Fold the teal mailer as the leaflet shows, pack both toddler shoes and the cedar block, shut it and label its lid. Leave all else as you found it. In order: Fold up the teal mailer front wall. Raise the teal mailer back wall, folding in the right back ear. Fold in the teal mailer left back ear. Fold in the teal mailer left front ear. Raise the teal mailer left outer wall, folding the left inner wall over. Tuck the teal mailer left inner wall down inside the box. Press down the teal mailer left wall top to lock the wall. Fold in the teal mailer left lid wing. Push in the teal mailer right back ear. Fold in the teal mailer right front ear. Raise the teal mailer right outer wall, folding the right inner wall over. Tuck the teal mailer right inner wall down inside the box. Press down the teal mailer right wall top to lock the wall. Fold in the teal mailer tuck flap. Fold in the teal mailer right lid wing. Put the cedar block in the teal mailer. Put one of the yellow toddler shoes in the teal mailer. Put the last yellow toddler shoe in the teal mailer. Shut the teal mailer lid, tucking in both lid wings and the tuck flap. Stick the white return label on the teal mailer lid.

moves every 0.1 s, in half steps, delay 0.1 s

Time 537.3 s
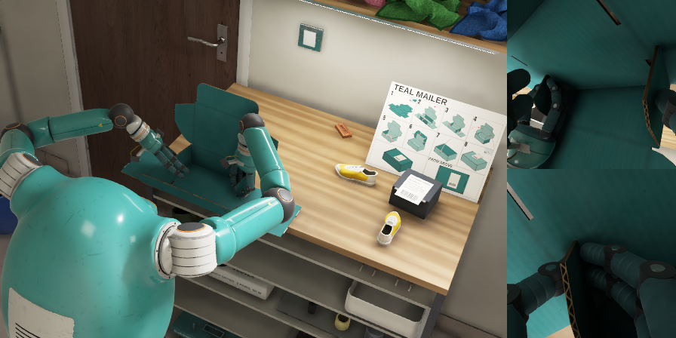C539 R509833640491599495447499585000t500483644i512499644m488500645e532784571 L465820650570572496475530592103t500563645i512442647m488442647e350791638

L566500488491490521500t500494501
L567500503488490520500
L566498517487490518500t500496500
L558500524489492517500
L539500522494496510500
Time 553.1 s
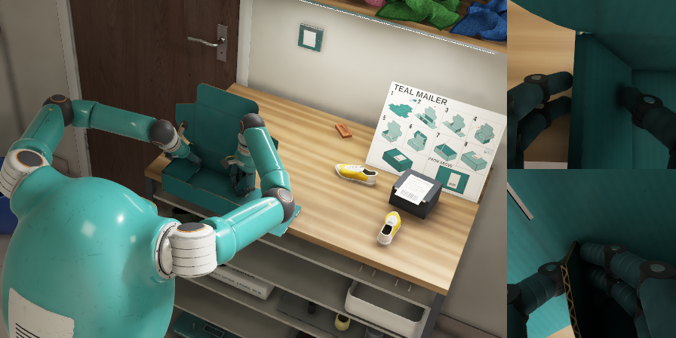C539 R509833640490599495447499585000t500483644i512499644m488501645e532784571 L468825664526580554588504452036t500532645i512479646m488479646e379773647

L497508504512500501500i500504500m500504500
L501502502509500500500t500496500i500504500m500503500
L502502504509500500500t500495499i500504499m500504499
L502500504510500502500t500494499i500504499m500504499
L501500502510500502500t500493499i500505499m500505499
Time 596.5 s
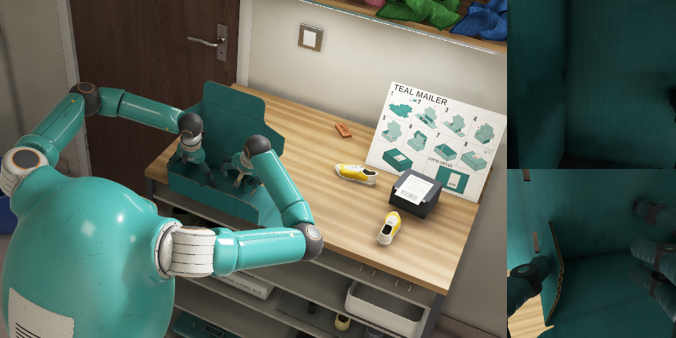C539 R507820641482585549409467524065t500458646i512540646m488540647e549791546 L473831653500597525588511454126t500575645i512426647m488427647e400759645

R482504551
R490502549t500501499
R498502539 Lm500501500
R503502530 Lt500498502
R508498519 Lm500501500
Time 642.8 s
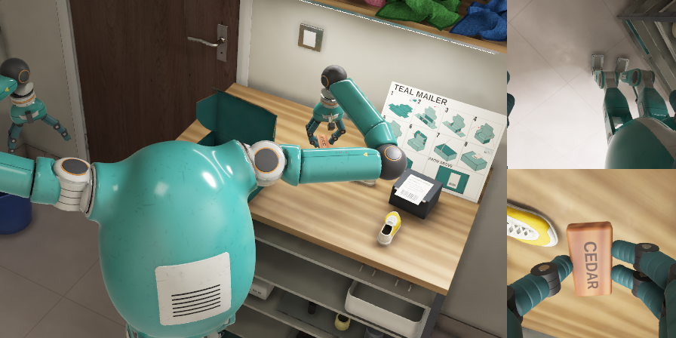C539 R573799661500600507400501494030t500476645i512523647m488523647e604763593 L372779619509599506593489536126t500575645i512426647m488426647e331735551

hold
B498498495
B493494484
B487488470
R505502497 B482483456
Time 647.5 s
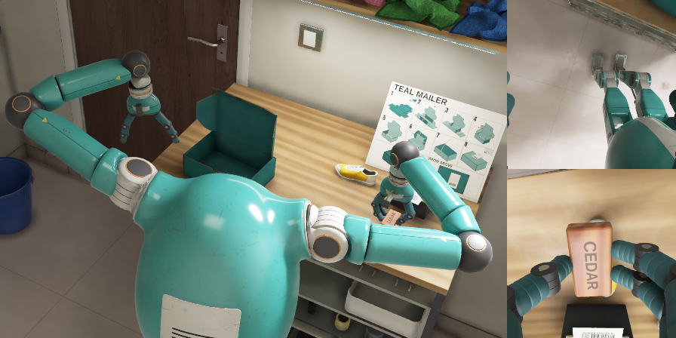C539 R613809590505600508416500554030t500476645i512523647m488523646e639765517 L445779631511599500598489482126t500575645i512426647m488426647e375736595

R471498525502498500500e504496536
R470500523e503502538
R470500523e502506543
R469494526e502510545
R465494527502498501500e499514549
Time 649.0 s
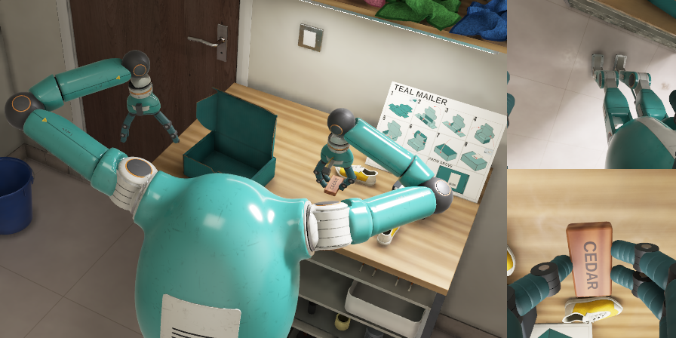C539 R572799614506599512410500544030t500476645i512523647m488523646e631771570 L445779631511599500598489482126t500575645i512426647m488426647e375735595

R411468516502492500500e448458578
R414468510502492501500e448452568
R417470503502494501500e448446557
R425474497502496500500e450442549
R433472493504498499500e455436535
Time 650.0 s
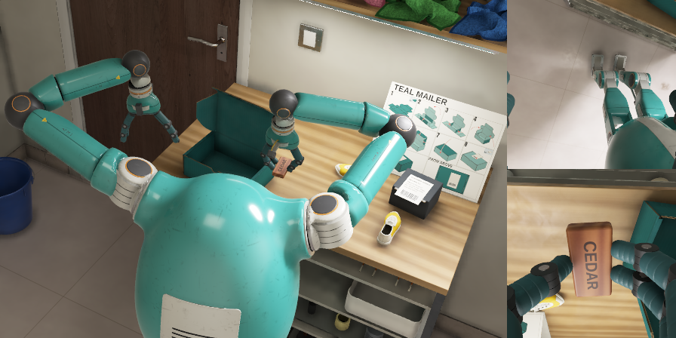C539 R535786614507598517408500539030t500476645i512523647m488523646e606741596 L445779631511599500598489482126t500575645i512426647m488426647e375735595

R486490491502510500500e487446489
R492492494502510500500e491452486
R497490495502510500500e492456483
R499492496500510500500e494460483
R500492498500510502500e495462481
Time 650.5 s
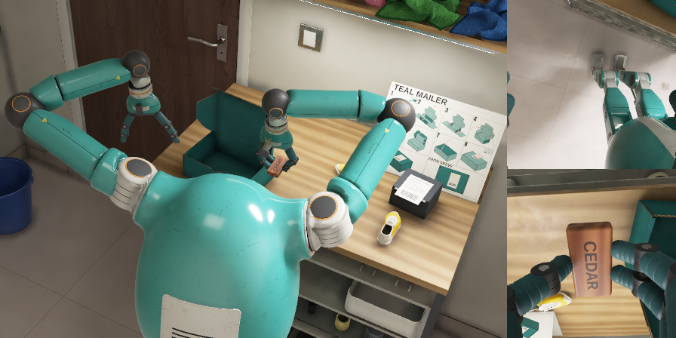C539 R533784612510598518412500547030t500476645i512523647m488523646e602727594 L445779631511599500598489482126t500575645i512426647m488426647e375735595

R502494500500510500500e496470484
R504494499500508500500e497476486
R504494499500506500500e498484490
R504496499500504500500e498488492
R502496500502504500500e498488492
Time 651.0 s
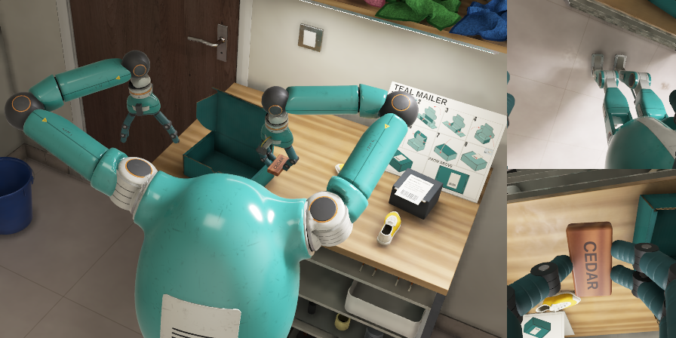C539 R534782612511598517416500554030t500476645i512523647m488523646e601720590 L445779631511599500598489482126t500575645i512426647m488426647e375735595

Re499490494
R500498500
hold
hold
hold
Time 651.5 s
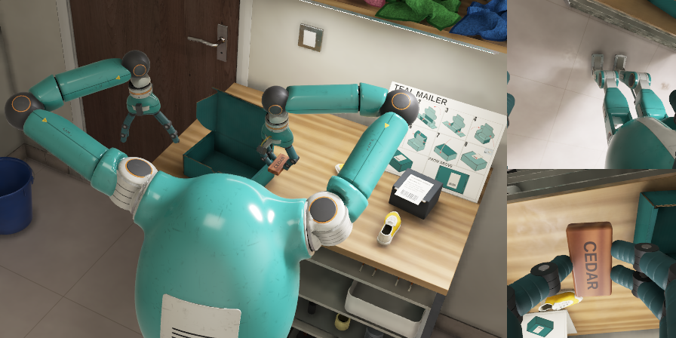C539 R534782612511598518417500555030t500476645i512523647m488523646e601718589 L445779631511599500598489482126t500575645i512426647m488426647e375735595

R467520526
R435538554
R421548566498500499500
R421544568m500490497
R427540566
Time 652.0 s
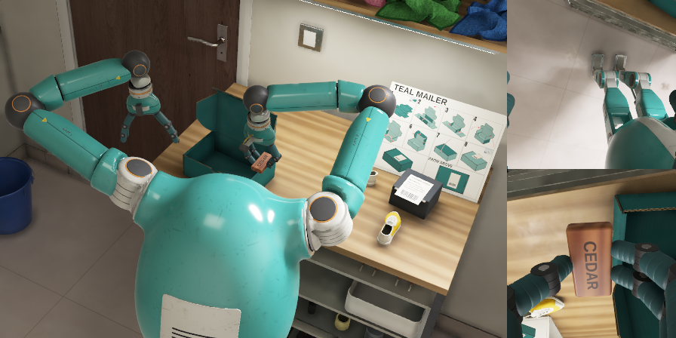C539 R521790622512598516416501555030t500476645i512523647m488523646e590722598 L445779632511599500598489482126t500575645i512426647m488426647e375735595

R430536572
R434534579e425528532
R437530582e426528525
R441526583e427530521
R448528578500500502500
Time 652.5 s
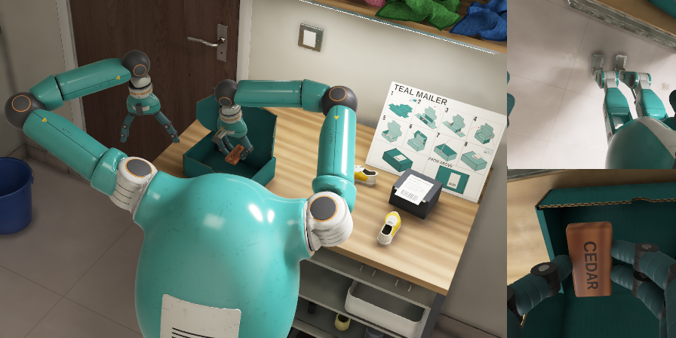C539 R503799643512598517417501555030t500476645i512523647m488523646e569730609 L445779631511599500598489482126t500575645i512426647m488426647e375735595

R465540563497500505500
R484552545494500508500
R499560529492500508500
R504566518491500506500
R504568509493500506500
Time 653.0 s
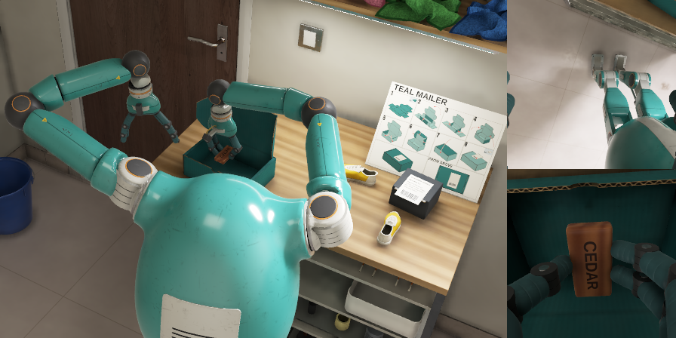C539 R497812656508599511417501555030t500476645i512523647m488523646e558742613 L445779631511599500598489482126t500575645i512426647m488426647e375735595

R503570503493500506500e503540505
R502564501495500505500
R502558500497500503500
R500550500
R500540500
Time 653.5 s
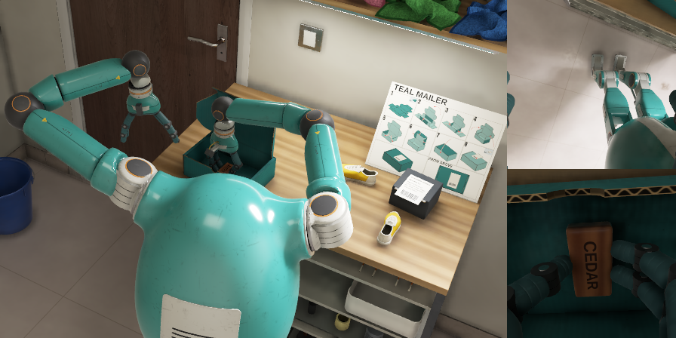C539 R497829656504600506417501555030t500476645i512523647m488523646e558753615 L445779631511599500598489482126t500575645i512426647m488426647e375735595

R500522500
hold
hold
hold
R500502500498500500500t500506498i500495499m500495499
R500498500t500501500i500499500m500499500
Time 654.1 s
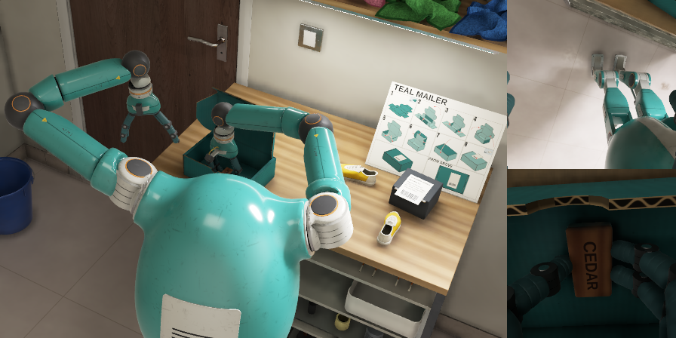C539 R497832656504600506417500555030t500476645i512523646m488523646e557756615 L445779631511599500598489482126t500575645i512426647m488426647e375735595

R500496500t500499500i500502500m500502500
R500490500t500498500i500503500m500503500
R500468500t500497500i500504500m500504500
R500444500502500500500t500492500i500508500m500508500
R497428495505500497500t500485500i500515500m500516500e503448495
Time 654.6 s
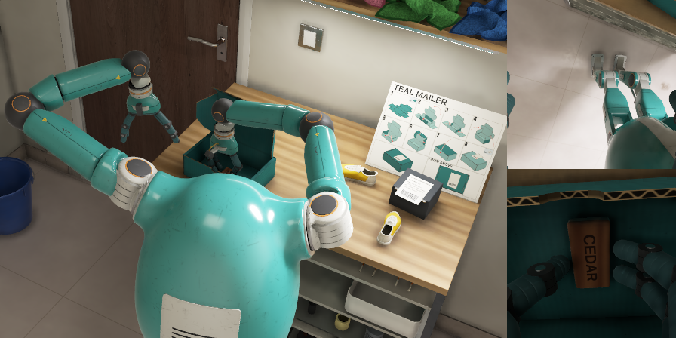C539 R497828656504600505417500555037t500472646i512527647m488527646e558755615 L445779631511599500598489482126t500575645i512426647m488426647e375735595

R493422487509500494500t500482500i500518500m500518500e498438492
R494418483514500491500
R499418478514498491500
R524442464509488494500m500503500
R552464449501476498500
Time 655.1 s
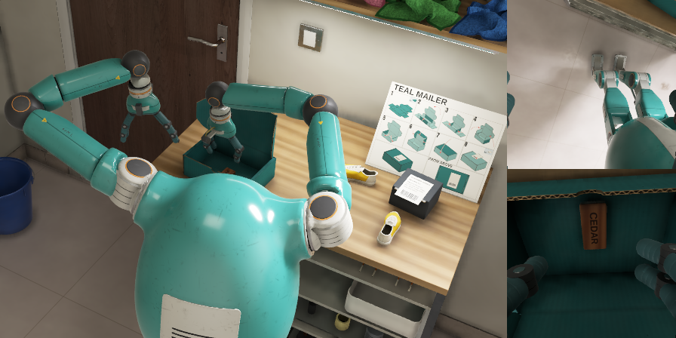C539 R497807652510598516416500554074t500454646i512545647m488545646e558740613 L445779631511599500598489482126t500575645i512426647m488426647e375735595

R574482438498468499500e596472480
R585492433496466501500e607480473
R588496428494464501500e611488466
R588498428494464501500e607496459
R587496435494464499500e602498452
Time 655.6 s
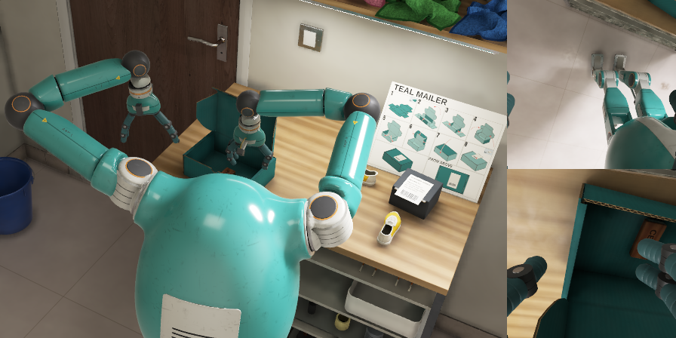C539 R517803635505599517403500526075t500453646i512545647m488546646e583733606 L445779631511599500598489482126t500575645i512426647m488426647e375736595

R587496441494464499500e596502447
R585500458494464499500e590508444
R587500478494464499500e583510440
R590500500494464499500e572514440
R591502514494464499500e563516442
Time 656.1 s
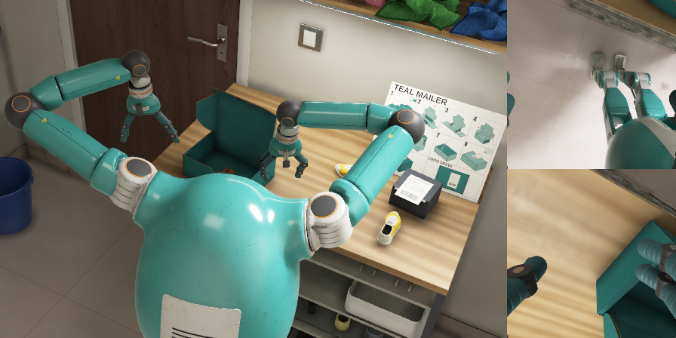C539 R541802624500599513400501493075t500453646i512545647m488546646e609734591 L445779631511599500598489482126t500575645i512426647m488426647e375735595

R591504528494462499500e550518451
R591502538495460497500e540516458
R590504545495462497500e530518468
R586502552496462499500e520514479
R581506559496464499500e509516496
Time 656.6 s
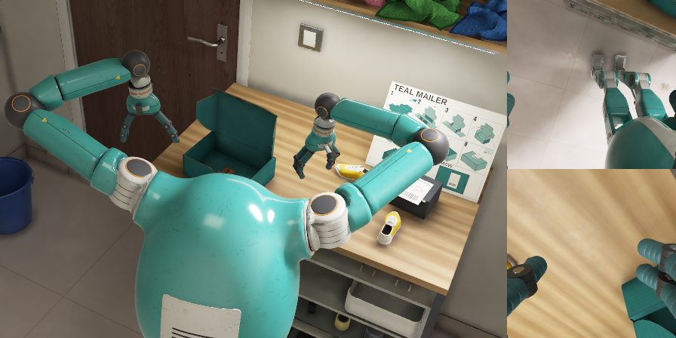C539 R565803633497600508409500459075t500453646i512545647m488546646e622738579 L445779631511599500598489482126t500575645i512426647m488426647e375735595

R579504566497468497500e498512509
R576502573497468497500
R574502579499468496500
R574504581499470496500
R574504581499470496500
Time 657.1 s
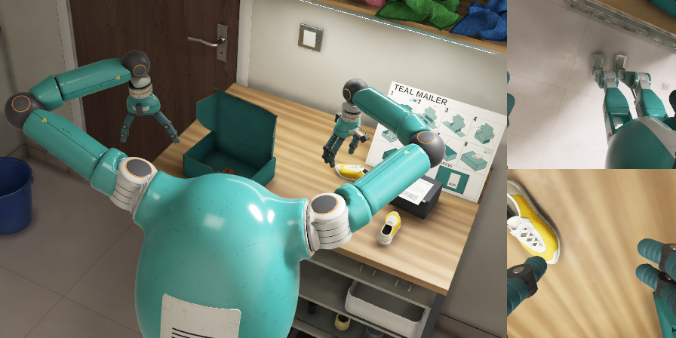C539 R588804654498600503426500432075t500453646i512545647m488546646e620744584 L445779631511599500598489482126t500575645i512426647m488426647e375735595

R573510565498468499500
R570516543500468498500
R564526510499468496500
R558534483499470494500e518508481
R537524481501480496500
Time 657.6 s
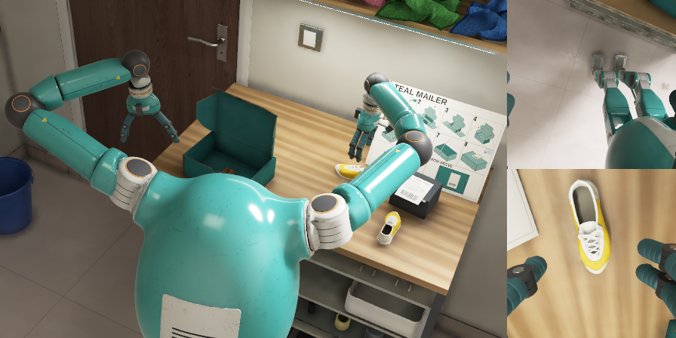C539 R604809663499600500447499416075t500453646i512545647m488546646e617748589 L445779631511599500598489482126t500575645i512426647m488426647e375735595

R511508493
hold
hold
hold
hold
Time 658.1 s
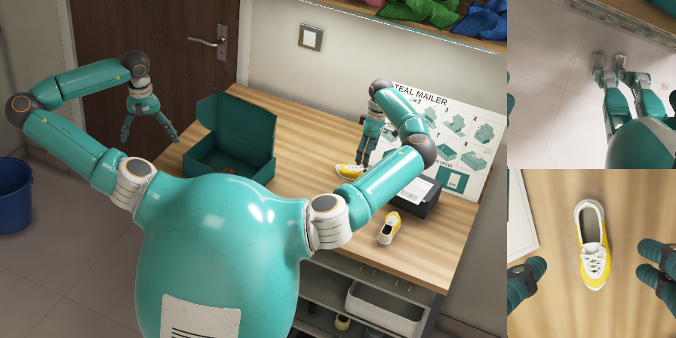C539 R607811661501600500452501412075t500453646i512545647m488546646e619749586 L445779631511599500598489482126t500575645i512426647m488426647e375735595

R497528503497498515500t500505500i500495500m500495500
R494556508494496528500
R496568507493496530500t500505500i500495500m500495500
R496560507496496526500t500505500i500495500m500495500
R497554503499498515500t500505500i500495500m500495500
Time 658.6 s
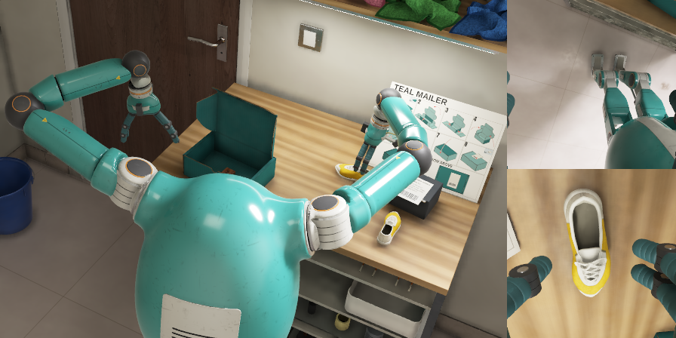C539 R606822662483598496455489412066t500458646i512541647m488541646e618756589 L445779631511599500598489482126t500575645i512426647m488426647e375735595

R498546500t500505500i500495500m500495500
R500526500500500500500t500505500i500495500m500495500
R500510500t500505500i500495500m500495500
Rt500505500i500495500m500495500
Rt500505500i500495500m500495500
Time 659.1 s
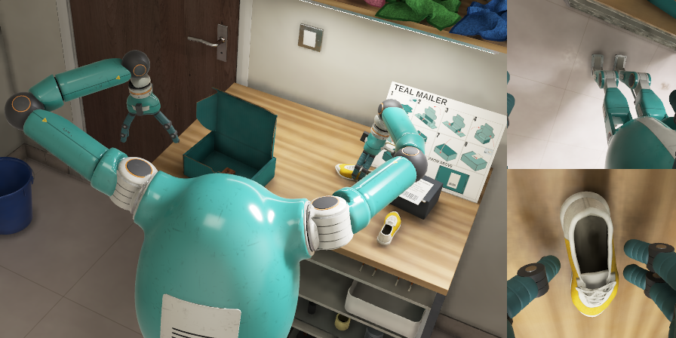C539 R605830662479598496456486411051t500466646i512534647m488534646e617762590 L445779631511599500598489482126t500575645i512426647m488426647e375735595

Rt500505500i500495500m500495500
Rt500505500i500495500m500495500
Rt500505500i500494500m500495500
Rt500506500i500494500m500495500
Rt500505500i500494500m500501500
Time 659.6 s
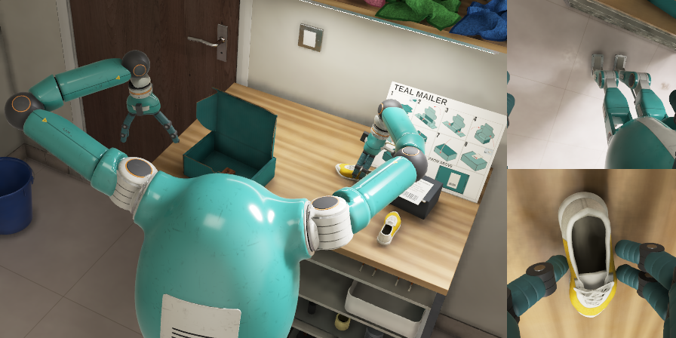C539 R605830662479598496456486411037t500473646i512526647m488528647e617762590 L445779631511599500598489482126t500575645i512426647m488426647e375735595

Rt500500499i500494500
Rt500504498i500497499m500496499
Rt500509497i500494498m500492499
Rt500515496i500491497m500489498
Ri500490497
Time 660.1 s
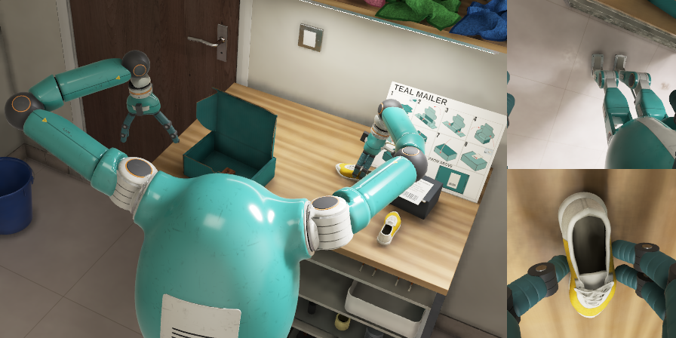C539 R605830662479598496456486411034t500475645i512524647m488527646e617762590 L445779631511599500598489482126t500575645i512426647m488426647e375735595

Rt500514496m500490498
Ri500489497m500490497
R500498500t500512496
R500488500
R498470499
R488446491500508500500e513464485
R477428481500514500500e521454475
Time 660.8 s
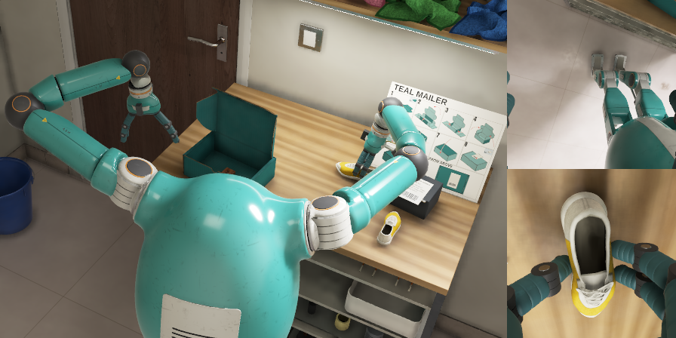C539 R605827662479598496456486411031t500477645i512523647m488526646e617761590 L445779631511599500598489482126t500575645i512426647m488426647e375735595

R471422474500516500500e523454468
R466430469500518500500e523460466
R455444457498526500500e527464457
R447456447498532500500e529466448
R438470438500536500500e529470446
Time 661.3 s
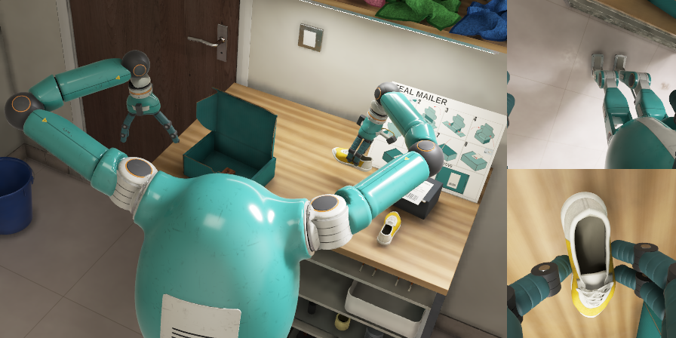C539 R597809655479598500441487420030t500477645i512523647m488526646e624750581 L445779631511599500598489482126t500575645i512426647m488426647e375735595

R435480431500538502500e527476447
R431488426499540502500e522478452
R430486428498540500500e515476458
R431486432498540500500
R434486437498540500500
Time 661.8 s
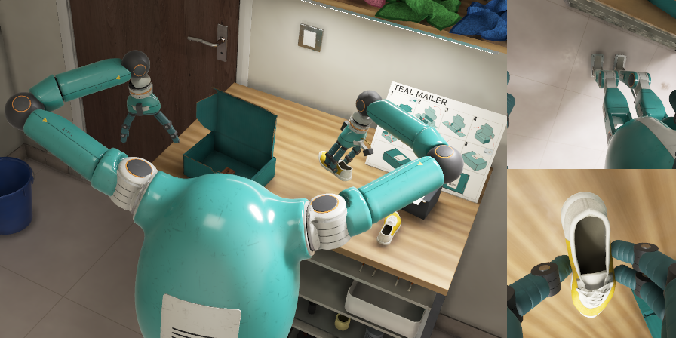C539 R580803637480598507417487445030t500477645i512523647m488526646e630743568 L445779631511599500598489482126t500575645i512426647m488426647e375735595

R435492443498540500500
R435492449500540500500
R432494456500538502500
R429494461502538501500
R425494468502540500500e471478544
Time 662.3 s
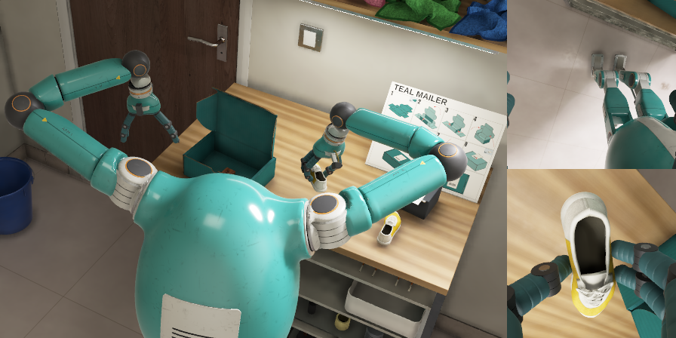C539 R562800622484598514403487478030t500477645i512523647m488526646e629738566 L445779631511599500598489482126t500575645i512426647m488426647e375735595

R422496475502540500500e462476556
R421500479502540501500e453480564
R425498485504540501500e446478566
R422502489502540501500e431480575
R419498498504538501500
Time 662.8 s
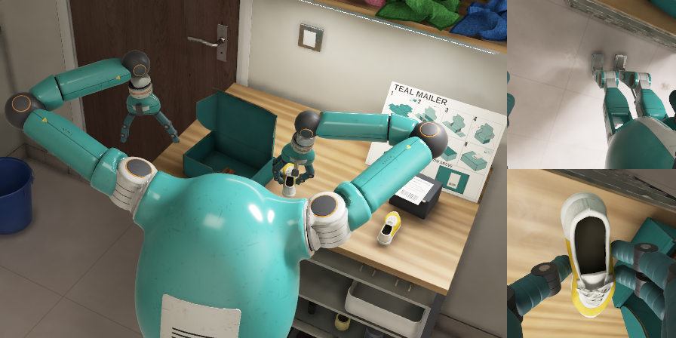C539 R541800615490597522402487514030t500477645i512523647m488526646e619733581 L445779631511599500598489482126t500575645i512426647m488426647e375735595

R418502511502534501500
R420500525502530501500
R423502540502524500500
R422500555502518500500
R419502566500514500500e410502544
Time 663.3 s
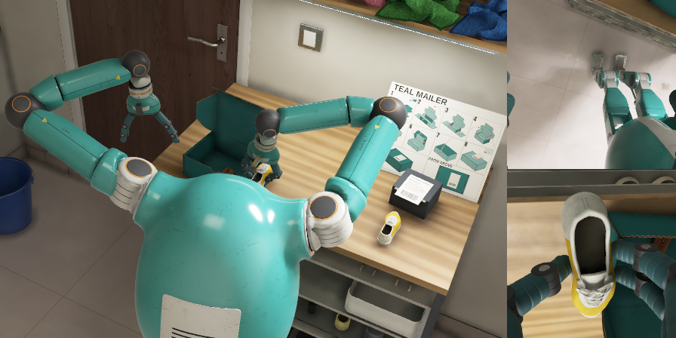C539 R520800620497596526410487541030t500477645i512523647m488526646e595729599 L445779631511599500598489482126t500575645i512426647m488426647e375736595

R417504575500512502500e408506538
R422504580502510501500
R432504586502508500500
R440502594502506500500
R446504597502504501500
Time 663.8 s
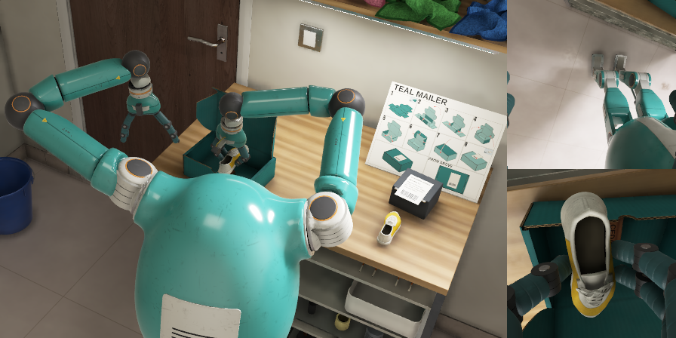C539 R499801640501596526415487551030t500477645i512523647m488526646e572732609 L445779631511599500598489482126t500575645i512426647m488426647e375736595

R454508593500504502500
R462514585
R480534562499500502500
R497554540497500505500e481538506
R505568521497500505500e497538507
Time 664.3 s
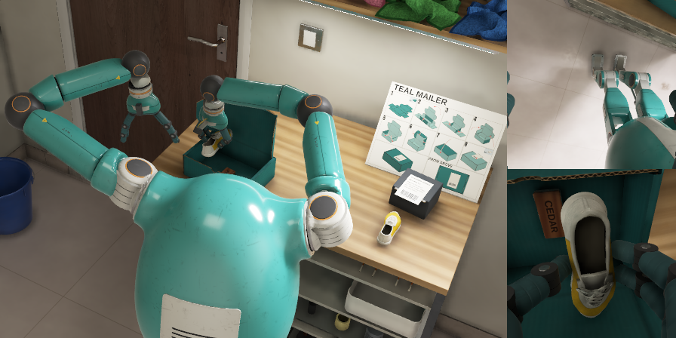C539 R488805662502597526417487554030t500477645i512523647m488526646e554741613 L445779631511599500598489482126t500575645i512426647m488426647e375736595

R505570513497500505500
R505572505495500503500
R503558503497500503500
R500550500
R502542500
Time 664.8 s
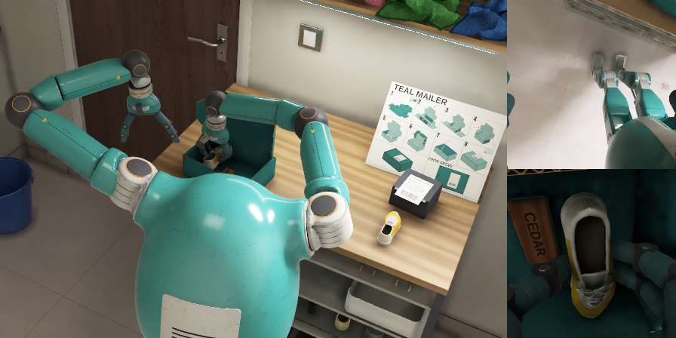C539 R489823665498598521417486555030t500477645i512523647m488525646e554752615 L445779631511599500598489482126t500575645i512426647m488426647e375735595

R500524500
R500508500
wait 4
R500502502
hold
hold
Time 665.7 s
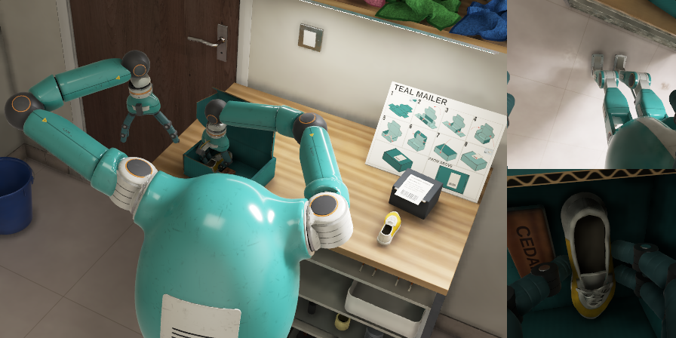C539 R489829665498598522417486554030t500477645i512522647m488525646e553756615 L445779631511599500598489482126t500575645i512426647m488426647e375735595

R500498502t500508498i500492498m500493499
R500496502t500503499i500497499m500498499
R500494500t500499500i500501500m500501500
R500486500t500498500i500502500m500502500
R500466500t500497500i500503500m500503500
R500444498502500500500t500496500i500504500m500504500e501462496
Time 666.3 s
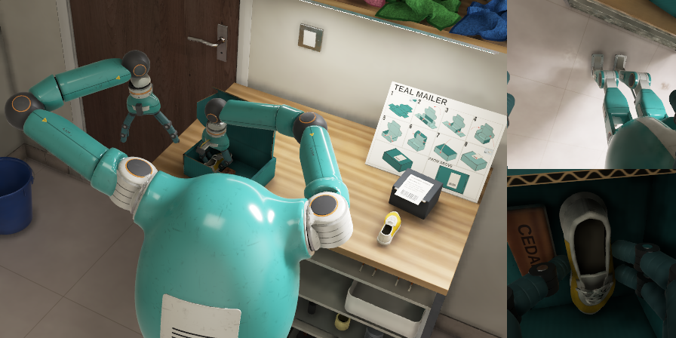C539 R489827665498598522417486555034t500474645i512524647m488527646e554755615 L445779631511599500598489482126t500575645i512426647m488426647e375735595

R498428490507500494500t500488500i500513500m500512500e503444493
R501424479512500491500t500481500i500520500m500519500e504438491
R509430467514500491500m500515500
R523432460512500491500
R549462444503498493500t500496500
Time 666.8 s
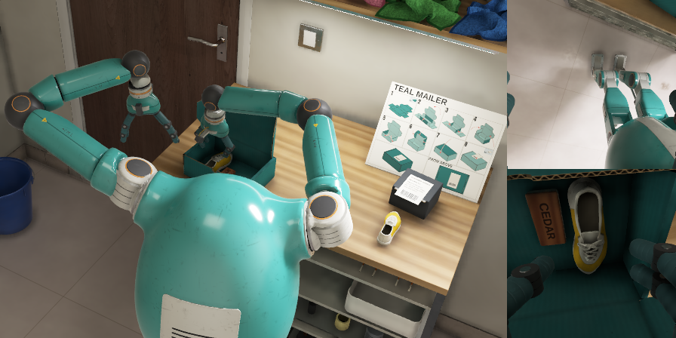C539 R489809662503596530417486553068t500457646i512542647m488543646e556741613 L445779631511599500598489482126t500575645i512426647m488426647e375735595

R571482434495498497500
R584492427494498501500e596474482
R587496424492498502500e598476473
R587496424490498500500
R586492427490498500500
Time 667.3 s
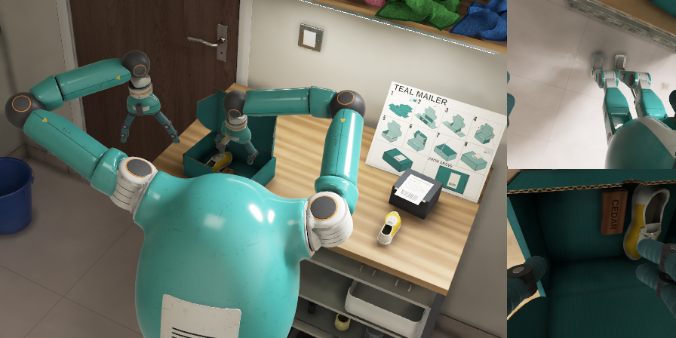C539 R508804644504596528415488552075t500453646i512545647m488546646e577733608 L445779631511599500598489482126t500575645i512426647m488426647e375736595

R589498430490498500500
R592500438492498500500
R596500447492498500500e593496441
R600502454490498500500e593498431
R606502461490498500500e593504421
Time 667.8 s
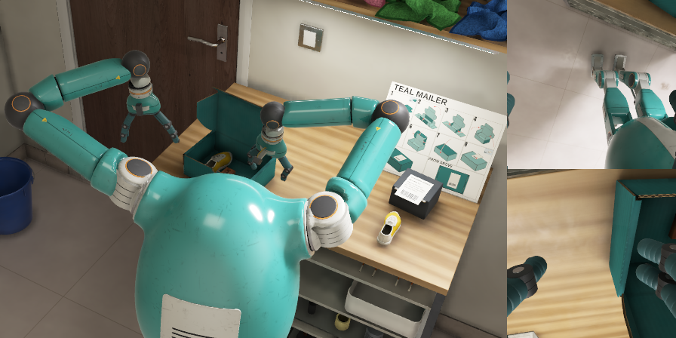C539 R532803627503598522414491551075t500453646i512545647m488546646e602731596 L445779631511599500598489482126t500575645i512426647m488426647e375735595

R609502466492496500500e586506412
R612504468492498500500
R610504470492498500500
R608504471492498500500
R610504470492498500500
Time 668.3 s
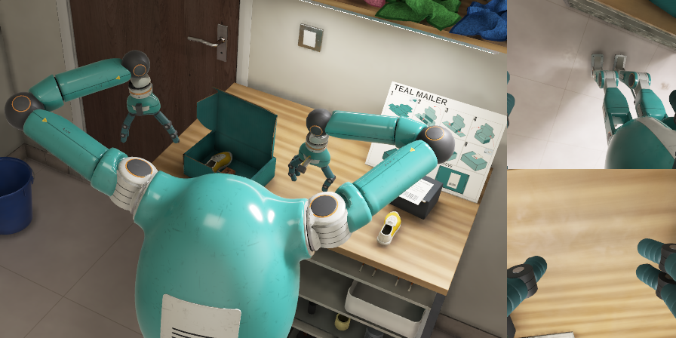C539 R561803617501599514413494549075t500453646i512545647m488546646e625733571 L445779631511599500598489482126t500575645i512426647m488426647e375735595

R610504468492498500500
R608504471492498500500
R608502471492498500500
R608504471492496500500
R601510468492496500500
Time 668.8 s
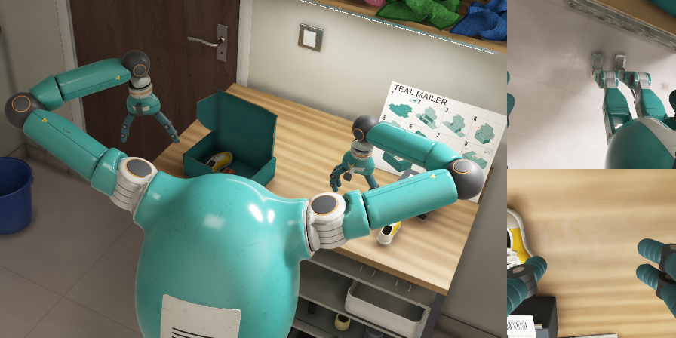C539 R591804609500600507412497548075t500453646i512545647m488546646e635737545 L445779631511599500598489482126t500575645i512426647m488426647e375735595

R591516469492498500500
R578526465494498499500
R562534467494498499500
R536524479
R513510493
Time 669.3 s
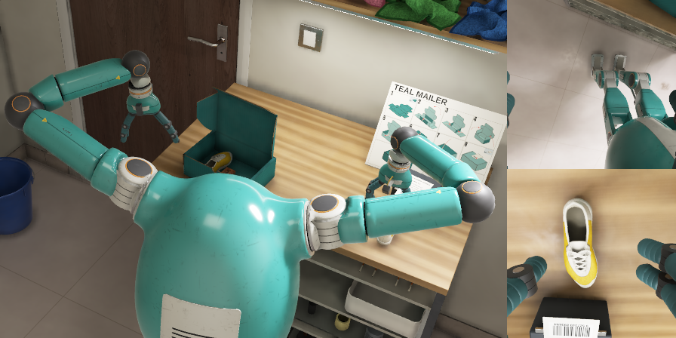C539 R614810600500600500411499546075t500453646i512545647m488546646e636738529 L445779631511599500598489482126t500575645i512426647m488426647e375735595

hold
hold
hold
hold
R498498500
hold
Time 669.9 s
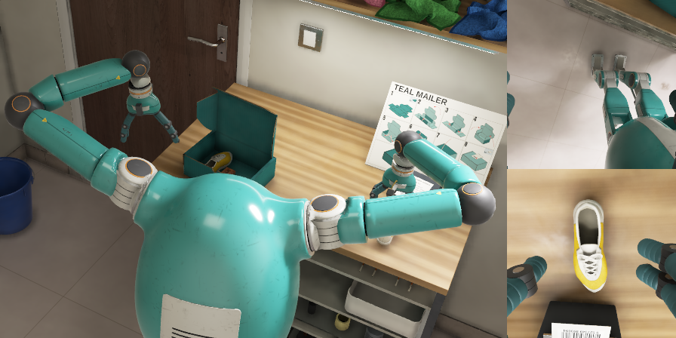C539 R616811599500600500411500546075t500453646i512545647m488546646e636738528 L445779631511599500598489482126t500575645i512426647m488426647e375735595

hold
hold
R505528505505500487500t500505500i500495500m500495500
R508558508510500473500
R508566508512500471500t500505500m500495500
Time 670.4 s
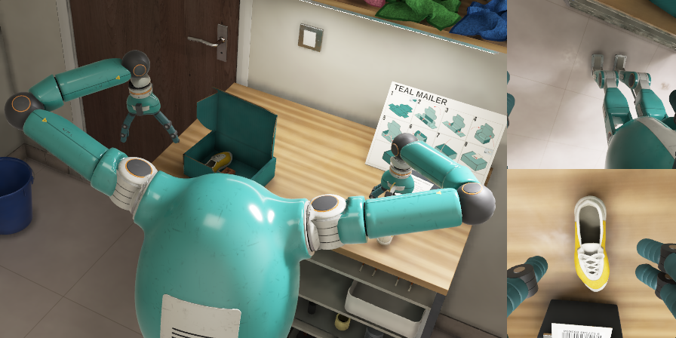C539 R616815600507600502411505546071t500455646i512544647m488544646e636738529 L445779631511599500598489482126t500575645i512426647m488426647e375735595

R506560509511500477500t500505500i500495500m500495500
R503554505507500486500t500505500i500495500m500495500e502508524
R500546502t500505500i500495500m500495500
R502524500t500505500i500495500m500495500
R501510498t500505500i500495500m500495500
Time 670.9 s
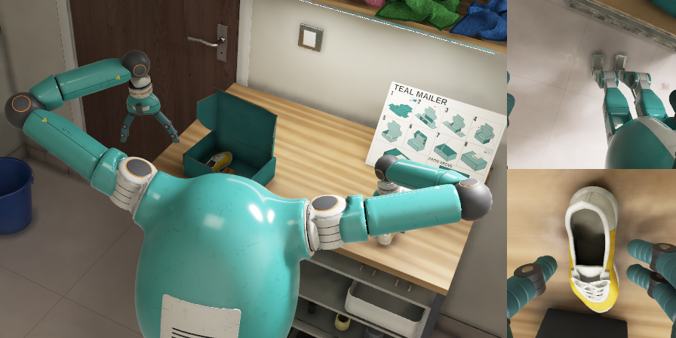C539 R617829602521597509412514546057t500463646i512537647m488537646e637741535 L445779631511599500598489482126t500575645i512426647m488426647e375735595

Rt500505500i500495500m500495500
Rt500505500i500495500m500495500
Rt500505500i500495500m500495500
Rt500505500i500494500m500495500
Rt500505500i500494500m500495500
